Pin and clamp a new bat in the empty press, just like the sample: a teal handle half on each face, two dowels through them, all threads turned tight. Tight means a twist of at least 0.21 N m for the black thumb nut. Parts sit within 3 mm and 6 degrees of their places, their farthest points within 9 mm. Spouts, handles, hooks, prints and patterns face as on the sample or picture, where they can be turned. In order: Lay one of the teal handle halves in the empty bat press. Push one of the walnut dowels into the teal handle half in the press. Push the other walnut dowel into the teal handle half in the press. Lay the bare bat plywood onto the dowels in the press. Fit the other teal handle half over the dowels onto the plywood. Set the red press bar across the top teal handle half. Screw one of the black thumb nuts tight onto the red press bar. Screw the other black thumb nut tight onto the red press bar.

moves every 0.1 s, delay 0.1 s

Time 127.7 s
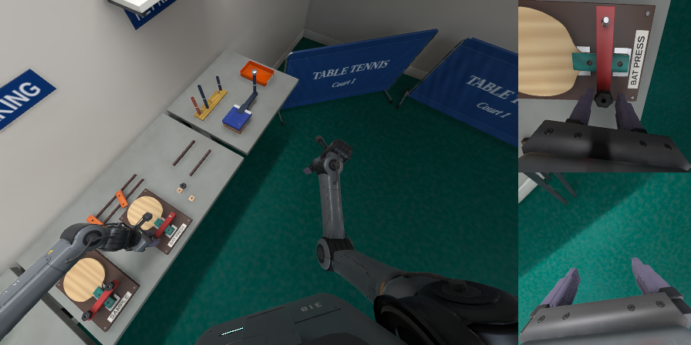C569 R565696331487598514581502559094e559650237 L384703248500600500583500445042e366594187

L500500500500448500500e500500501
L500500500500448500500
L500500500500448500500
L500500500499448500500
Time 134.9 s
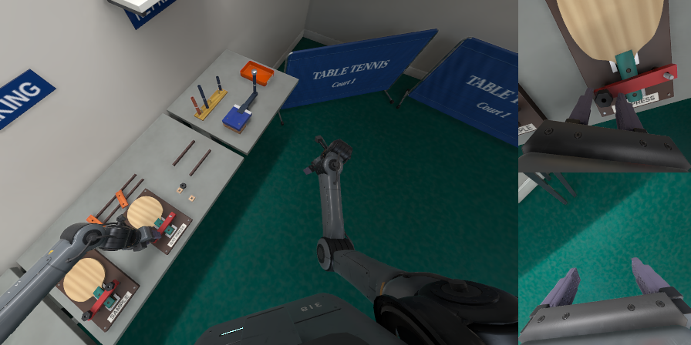C569 R565696331487598514581502559094e559650237 L384703248500600500588500548042e367596187

L500496500
L500493502500498500500
L501490504500497500505
L503488508500494500500
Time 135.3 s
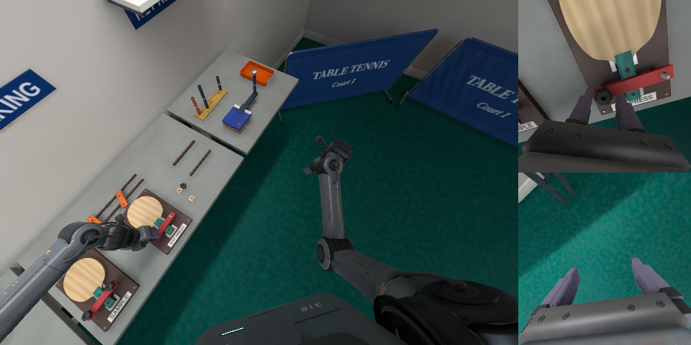C569 R565696331487598514581502559094e559650237 L384701248500600500587500550042e367595186

L504489512500490500500
L505492518500486500500
L506495522500484500500
L507497524500482500500
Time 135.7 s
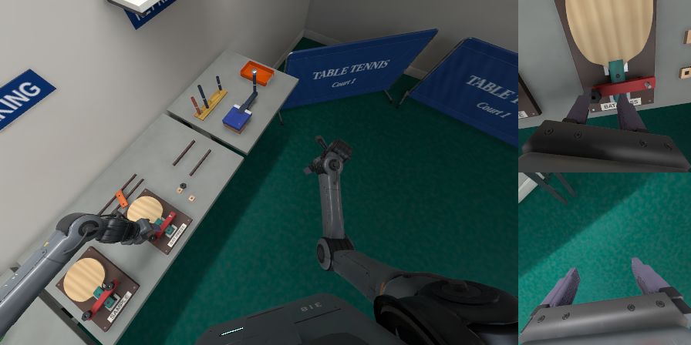C569 R565696331487598514581502559094e559650237 L386697255500600500577500564047e367597189

L507498524500481500500
L507499524500481500500
L507500524500482500500e507509522
L507501524500482500500e506504524
